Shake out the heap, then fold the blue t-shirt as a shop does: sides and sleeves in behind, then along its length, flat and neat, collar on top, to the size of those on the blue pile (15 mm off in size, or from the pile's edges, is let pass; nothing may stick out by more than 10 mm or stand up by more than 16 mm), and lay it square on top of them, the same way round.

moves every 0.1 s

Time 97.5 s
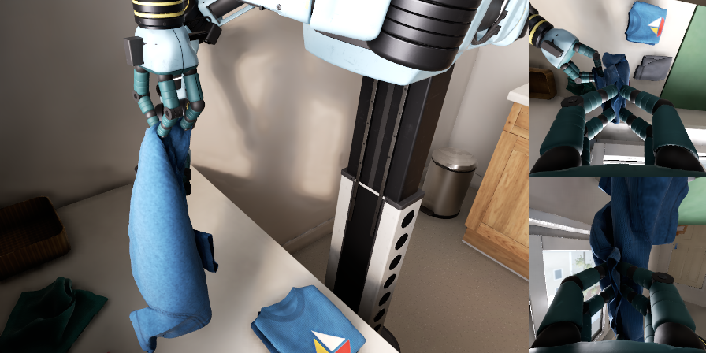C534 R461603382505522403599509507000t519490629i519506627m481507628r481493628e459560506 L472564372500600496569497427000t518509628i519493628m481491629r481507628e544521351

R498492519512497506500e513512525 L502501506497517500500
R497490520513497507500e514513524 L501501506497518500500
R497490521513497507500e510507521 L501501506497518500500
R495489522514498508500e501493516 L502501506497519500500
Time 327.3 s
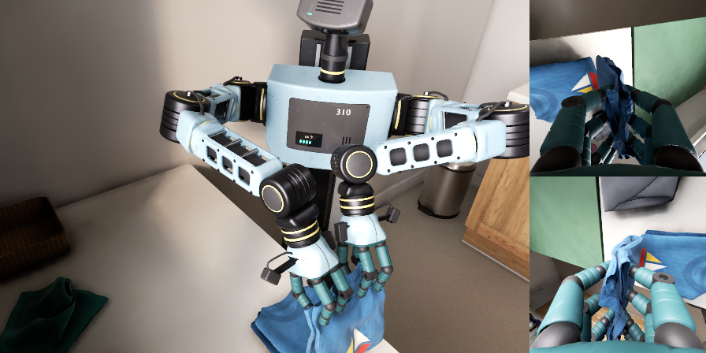C534 R533639352534588467445547569003t519491629i519510630m481509630r481492629e465589429 L552639365515587454543452423004t518510630i519490631m481491630r481509630e617582410

R499499502
hold
hold
hold
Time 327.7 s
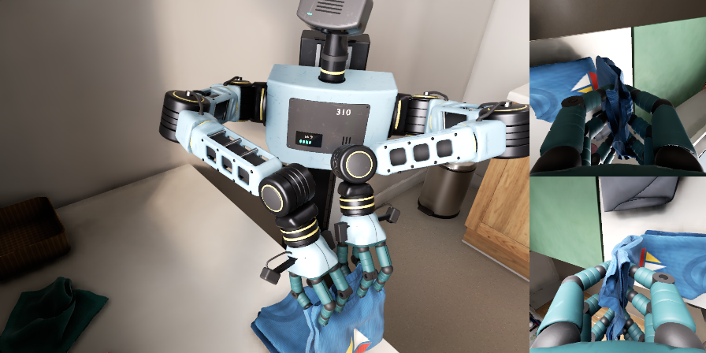C534 R532639352534588467445547569003t519491629i519510630m481509630r481492629e465589430 L552639365515587454543452423004t518510630i519490631m481491630r481509630e617582410

hold
hold
hold
hold
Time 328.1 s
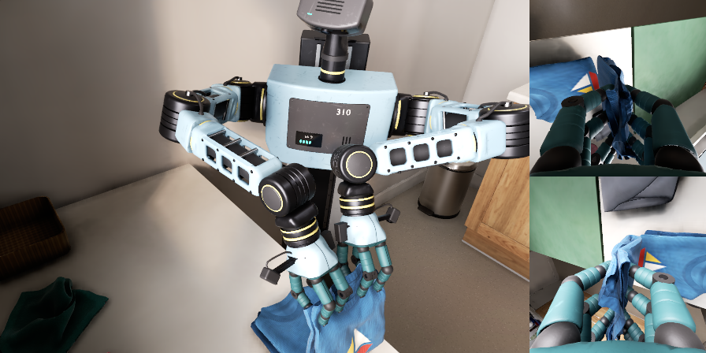C534 R532639352534588467445547569003t519491629i519510630m481509630r481492629e465589430 L552639365515587454543452423004t518510630i519490631m481491630r481509630e617582410

hold
hold
hold
hold
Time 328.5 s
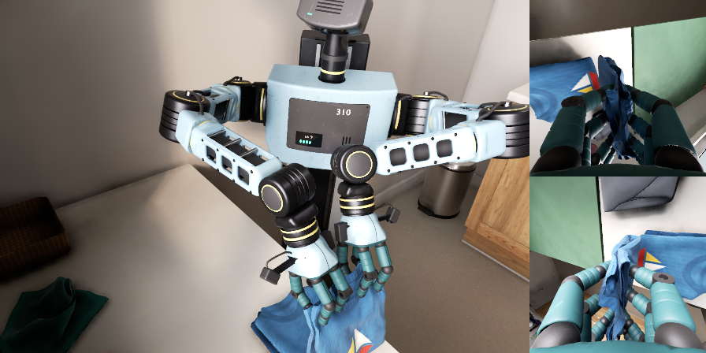C534 R532639352534588467445547569003t519491629i519510630m481509630r481492629e465589430 L552639365515587454543452423004t518510630i519490631m481491630r481509630e617582410

hold
hold
hold
hold
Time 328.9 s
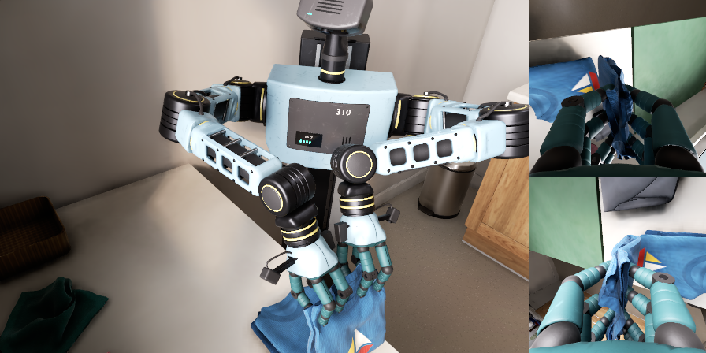C534 R532639352534588467445547569003t519491629i519510630m481509630r481492629e465589430 L552639365515587454543452423004t518510630i519490631m481491630r481509630e617582410

hold
hold
hold
R499501502501500500500 L500500502
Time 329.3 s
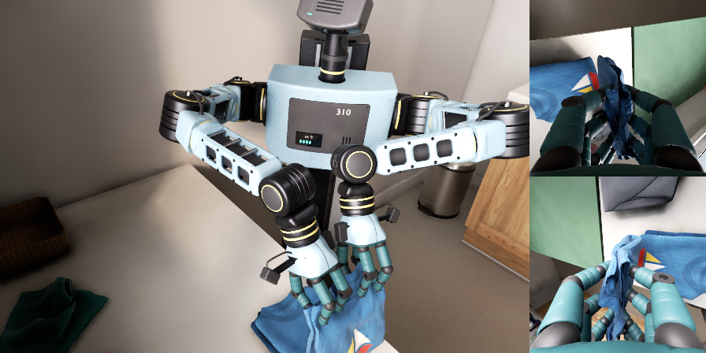C534 R532639352534588467445547569003t519491629i519510630m481509630r481492629e465589430 L552639365515587454543452423004t518510630i519490631m481491630r481509630e617582410

R499503504 L499501503500499501500
R497506505 L497504505
R496508507 L495507507
R493509510 L493509510
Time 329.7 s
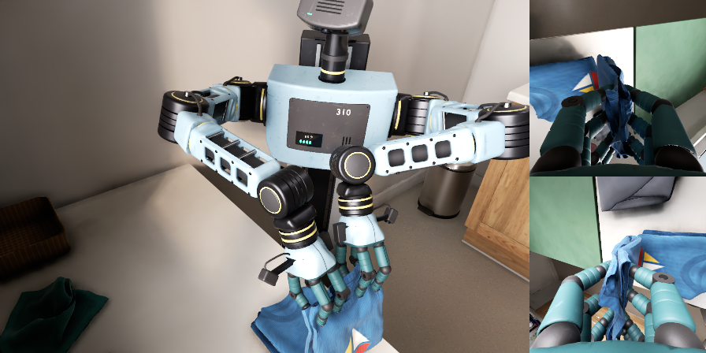C534 R532641353534588467445547570003t519491629i519510630m481509630r481492629e464589430 L551640366514588454544453424004t518510630i519490631m481491630r481509630e617583410

R492508513 L492509513
R490508515500499499500 L490509515
R489508516499499499500 L489509516499500499500
R488510516497500498500 L489510516497500498500
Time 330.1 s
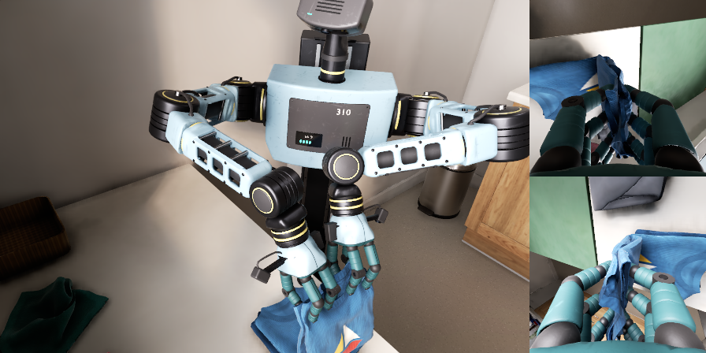C534 R529644357534588467445547569003t519491629i519510630m481509630r481492629e458590432 L548643370515587454544452424004t518510630i519490631m481491630r481509630e614584409

R488511516496500497500 L488511517496500497500
R488514517494500496500 L488513517494500496500e478498499
R488515517492500495500 L488515517492500494500
R489517517490500493500 L489517517490500493500
